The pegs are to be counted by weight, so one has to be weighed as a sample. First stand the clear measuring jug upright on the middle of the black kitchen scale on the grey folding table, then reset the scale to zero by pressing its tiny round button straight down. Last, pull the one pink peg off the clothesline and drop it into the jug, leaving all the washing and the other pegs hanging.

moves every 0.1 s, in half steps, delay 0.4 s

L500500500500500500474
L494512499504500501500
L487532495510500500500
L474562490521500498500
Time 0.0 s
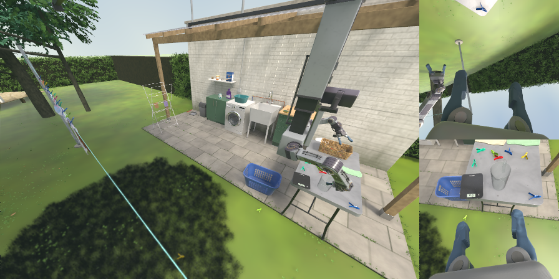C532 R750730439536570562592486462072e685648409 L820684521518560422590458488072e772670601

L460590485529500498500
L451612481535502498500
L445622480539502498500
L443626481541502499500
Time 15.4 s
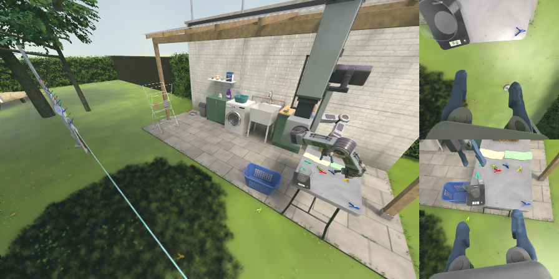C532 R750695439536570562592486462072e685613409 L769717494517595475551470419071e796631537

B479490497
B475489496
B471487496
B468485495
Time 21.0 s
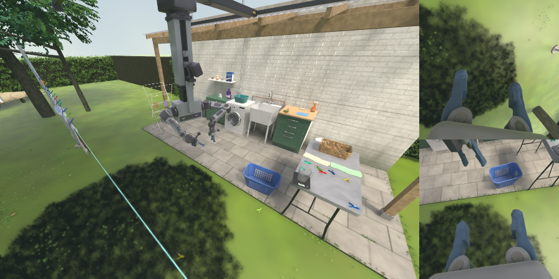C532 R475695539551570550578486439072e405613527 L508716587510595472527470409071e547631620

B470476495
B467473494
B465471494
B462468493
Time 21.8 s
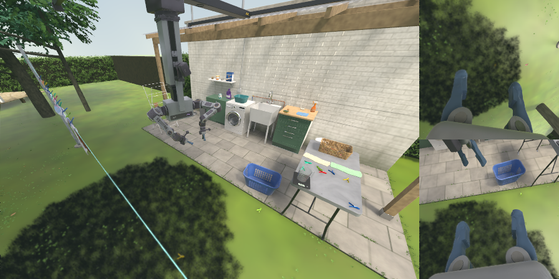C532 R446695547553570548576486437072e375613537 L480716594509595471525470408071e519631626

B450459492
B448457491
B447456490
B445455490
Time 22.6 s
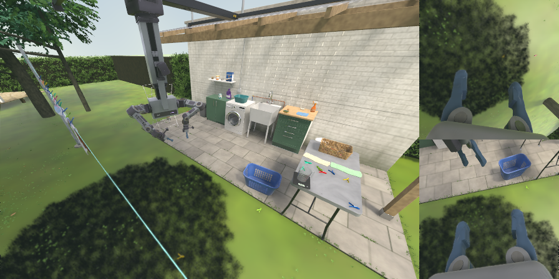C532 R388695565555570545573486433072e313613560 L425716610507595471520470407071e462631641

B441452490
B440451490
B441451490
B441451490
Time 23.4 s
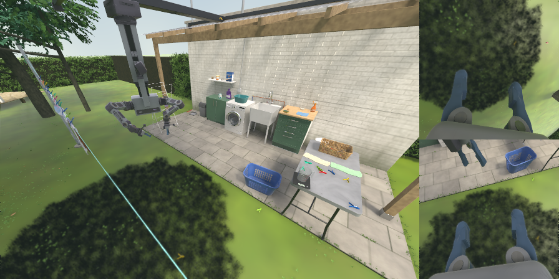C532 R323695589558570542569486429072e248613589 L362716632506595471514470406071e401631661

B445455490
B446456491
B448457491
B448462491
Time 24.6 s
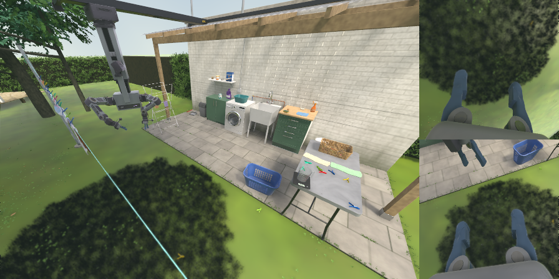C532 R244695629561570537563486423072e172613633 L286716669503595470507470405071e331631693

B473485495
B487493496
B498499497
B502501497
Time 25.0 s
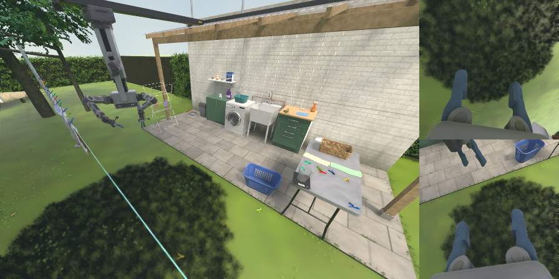C532 R227695642562570536561486422072e156613647 L270716681503595470505470405071e315631704

hold
B500500498
hold
hold
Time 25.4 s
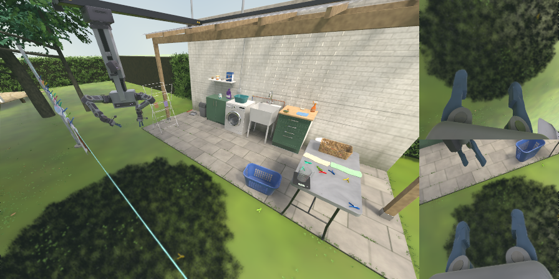C532 R220695647562570535560486421072e149613653 L264716685503595470504470405071e309631708

hold
R489490502500496502500
R474478505497490503500
R451460508495482505500
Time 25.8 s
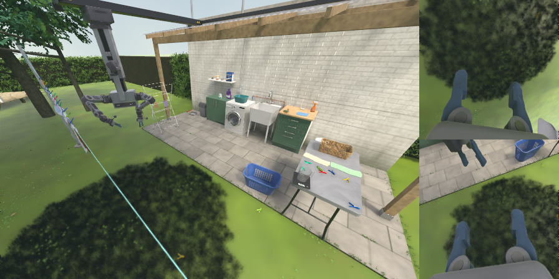C532 R220695647562570535560486421072e148613653 L264716685502595470503470405071e309631707

R430444511492472507500
R411430513490466508500
R400420515490460510500
R396414516490458510500
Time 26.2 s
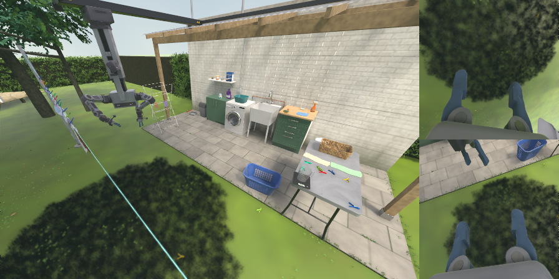C532 R217693647560571536563486423072e148611654 L264716685502595470503470405071e309631707

R394412517489458512500
R394412517489458512500
R392412517491458512500
R392412515491456512500
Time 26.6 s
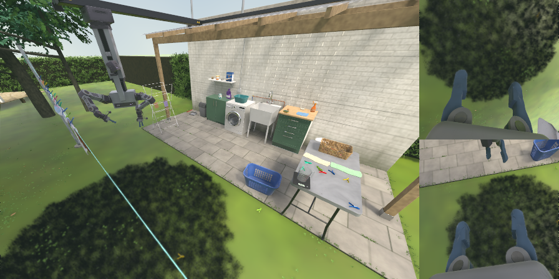C532 R202681649549576542577485438072e142599660 L264716685502595470503470405071e309631708

R392412515491456512500
R392412515489458512500
R392412515489458512500
R392412515489458512500
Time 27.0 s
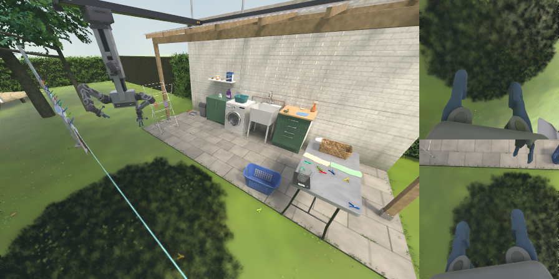C532 R184666652534582547590486459072e138585672 L264716685502595470503470405071e309631708

R392412515491458512500
R393412513491458512500e599470563
R393410513491458514500e606484548
R393410513489456514500
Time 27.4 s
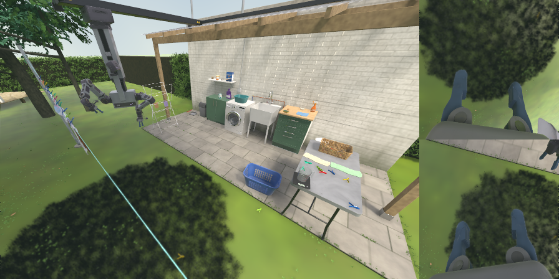C532 R166651654517587547598490483072e142574686 L264716685502595470503470405071e309631708

R392410515489456514500
R393410513489456512500
R393408513489458514500
R393408513489458514500
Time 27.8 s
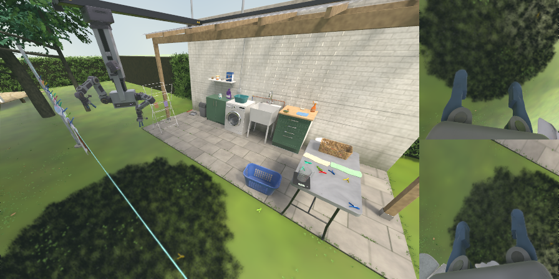C532 R147636657500590543600496508072e155568698 L264716685502595470503470405071e309631707

R393408513489458514500
R395410511491456514500
R393410511491458514500
R392412507491458514500
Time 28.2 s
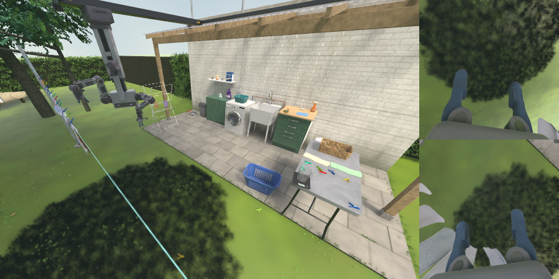C532 R129621659485593534595503532072e168569701 L264716685502595470503470405071e309631707

R389414500489460514500
R387420485489462512500
R386430470492468510500
R389448449494476509500
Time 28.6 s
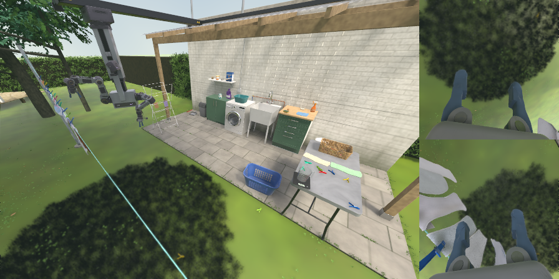C532 R108604661471593521582513556072e168570698 L264716685502595470503470405071e309631708

R395466429496484507500
R408482418497490505500
R422494419
R439498431
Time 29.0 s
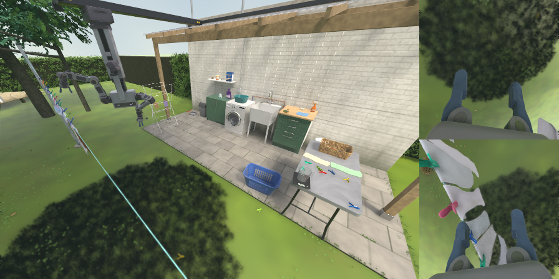C532 R089592657463593509569520570072e152569695 L264716685502595470503470405071e309631708

R456502449
R474502470
hold
hold
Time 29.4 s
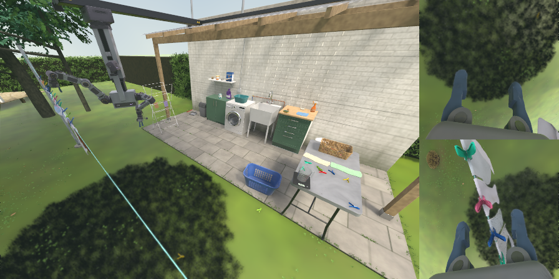C532 R075589644462592507566522572072e132577686 L264716685502595470503470405071e309631708

hold
hold
R500510508497500505500
R500524520492498510500
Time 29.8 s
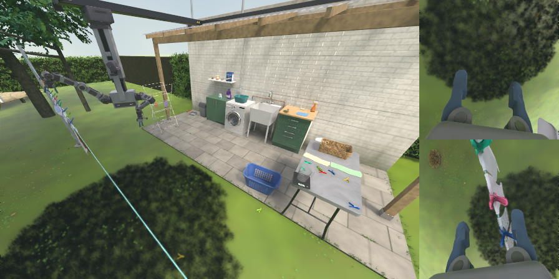C532 R072590640461592507565523572072e126582682 L264716685502595470503470405071e309631707

R500538529487496513500
R497546532485496511491
R492546525486498507500
R486546517491500504460
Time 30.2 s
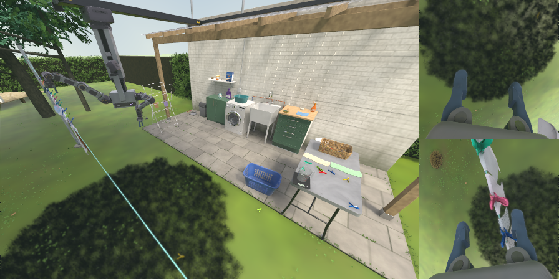C532 R072591641459591506565524572072e127582682 L264716685502595470503470405071e309631707

R484542507495500503460
R483536502500500502460
R488524499500500500460
R492512500500500500460
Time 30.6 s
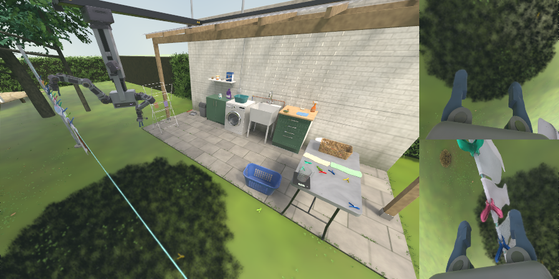C532 R071598645453588498562534571062e141574687 L264716685502595470503470405071e309631707

hold
hold
hold
hold
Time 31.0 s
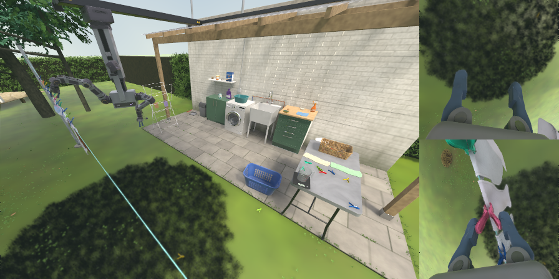C532 R068604646453588497561536571031e143575684 L264716685502595470503470405071e309631707

hold
hold
hold
hold
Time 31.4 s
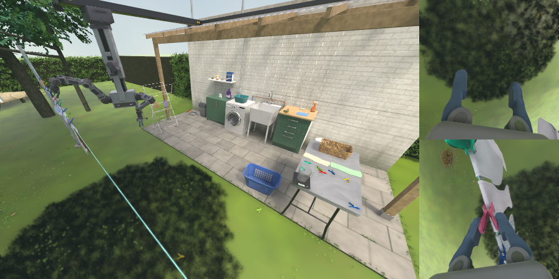C532 R068604646452588497561536571019e143575684 L264716685502595470503470405071e309631707

hold
R510484500
R520466500
R526450502
R532446505
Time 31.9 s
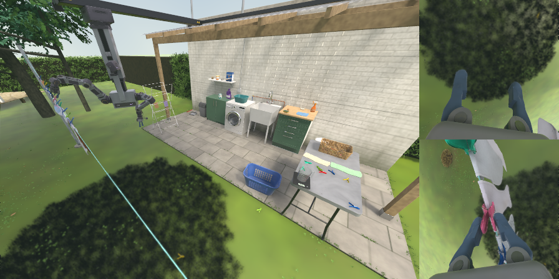C532 R068604646452588497561536571016e143575684 L264716685502595470503470405071e309631707

R544444516
R558446533
R571468559
R576498582
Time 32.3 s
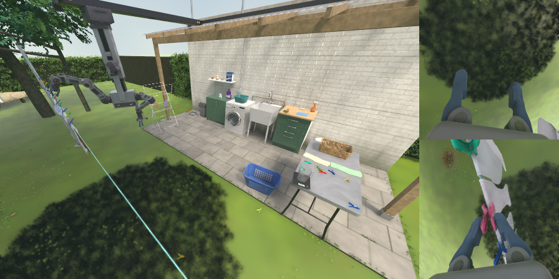C532 R071598646452588497561536571016e144574686 L264716685502595470503470405071e309631707

R571538594501500496500
R557566595500500492500e606514493
R536594580498498489500e577524474
R515612563499498487500
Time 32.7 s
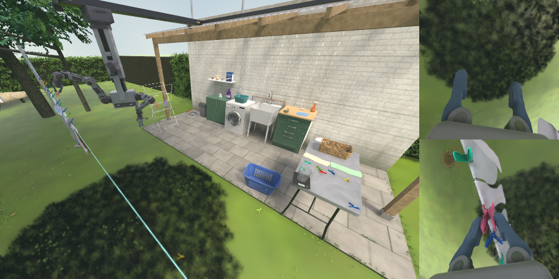C532 R083591654452587496561537571016e155570693 L264716685502595470503470405071e309631707

R500626547496496489500
R490630535496496489500
R490632526498498491500
R493632523498498491500
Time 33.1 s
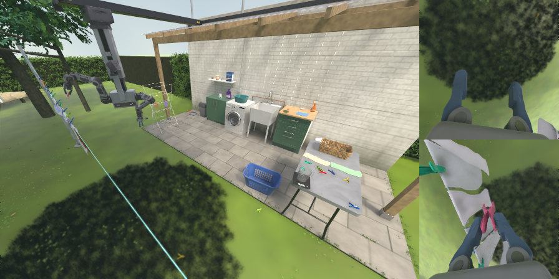C532 R090602667455589495561535571017e168572692 L264716685502595470503470405071e309631707

R498634520497498493500
R500634518497498493500
R503636515e462532449
R503634515499498496500e453534446
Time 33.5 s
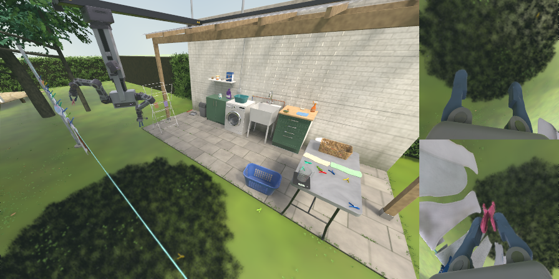C532 R088627674462592492562532572017e170577682 L264716685502595470503470405071e309631707

R505634513499498496500
R507634514497498495500
R508636512497498495500
R510636512497498495500
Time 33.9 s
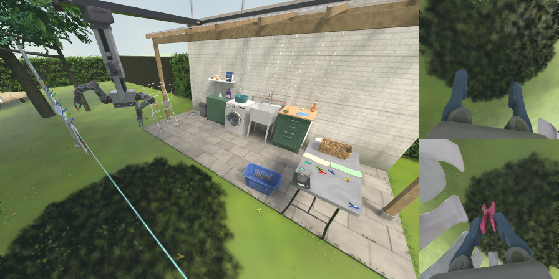C532 R088648676465593491563531572017e166580676 L264716685502595470503470405071e309631707

R510636512
R512634511499498496500
R510634510499500496500e420586464
R510634510497498495500e421594470
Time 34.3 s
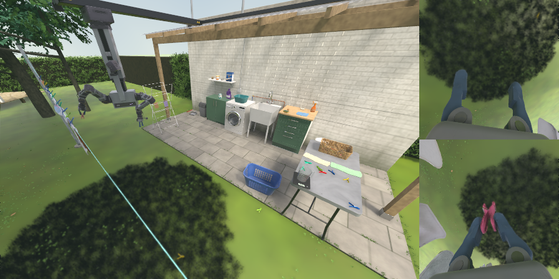C532 R089671678468594490563529572017e155587667 L264716685502595470503470405071e309631707

R510636510
R512634511497498495500
R510632508497500495500
R510626508497500495500
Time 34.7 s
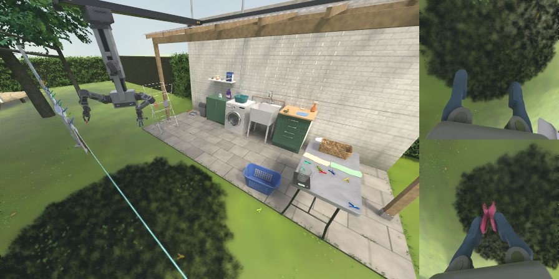C532 R091694680470595489563528573017e141598660 L264716685502595470503470405071e309631707

R509610506
R509590506498500498500
R505566505498500498500
R503544503
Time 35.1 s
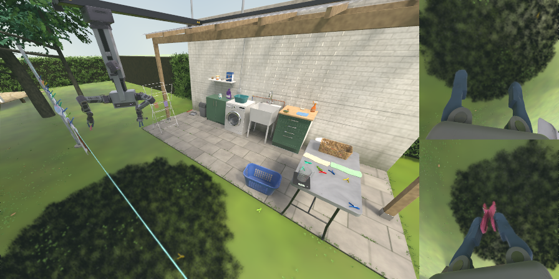C532 R092717682473595488563527573017e129616657 L264716685502595470503470405071e309631707

R502524500
hold
R500502500
hold
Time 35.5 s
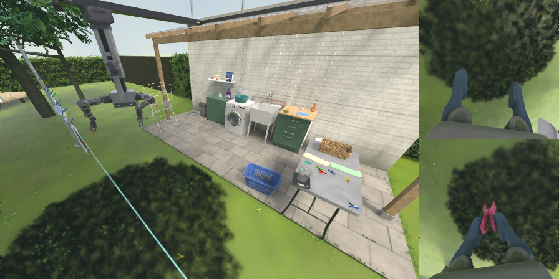C532 R093733683474596486563527573017e121630659 L264716685502595470503470405071e309631707

hold
B501501501
B504502502
B508504505
B513507508
B517510511
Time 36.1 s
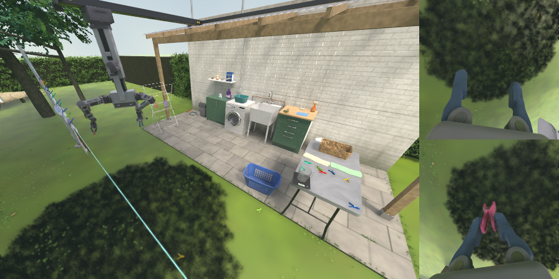C532 R094735683474596486563527573017e121631659 L264716685502595470503470405071e309631707

B521512513
B525514516
B529517518
B533519521
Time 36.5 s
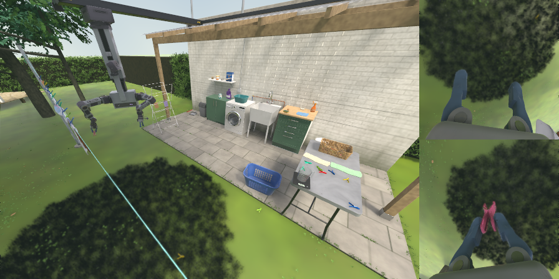C532 R097734679474596486562527574017e125631656 L267717683503595470505470405071e312631706

B536521523
B540523526
B543526528
B546527530
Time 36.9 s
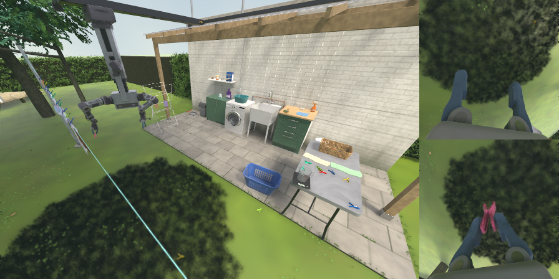C532 R111735664475596485558527577017e142631641 L281716678504595470510470405071e326631703

B549529532
B552531533
B555532535
B557533537
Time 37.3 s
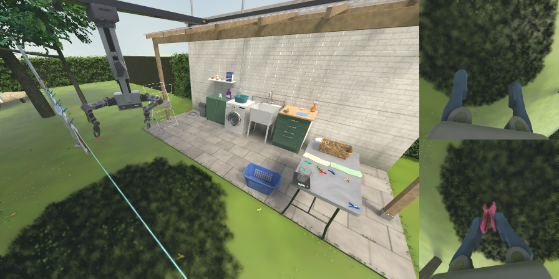C532 R130734647476596483553527580017e160631627 L298716671506595471516470406071e340631700

B559535538
B560537539
B562537540
B563538541
